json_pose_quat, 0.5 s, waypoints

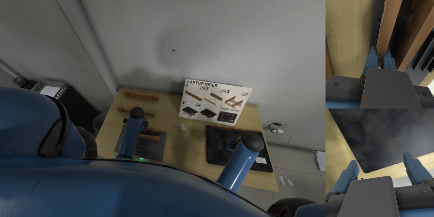R 352 -301 881, 10 -4 -99, 0 -100 4, 94. L 349 238 811, 0 0 -100, -99 -12 0, 15. Base. Camera 95 19 1603, 49 15 -86, 29 -96 0
{"right": {"position": [0.352, -0.301, 0.881], "rotation": [0.018, 0.999, -0.001, 0.051], "gripper": 0.094}, "left": {"position": [0.349, 0.238, 0.811], "rotation": [0.000, -0.748, 0.663, -0.001], "gripper": 0.015}, "base": [0.000, 0.000, 0.000]}

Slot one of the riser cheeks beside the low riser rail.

{"right": {"position": [0.352, -0.301, 0.882]}, "left": {"position": [0.349, 0.238, 0.829], "rotation": [0.004, -0.749, 0.663, -0.003], "gripper": 0.000}}
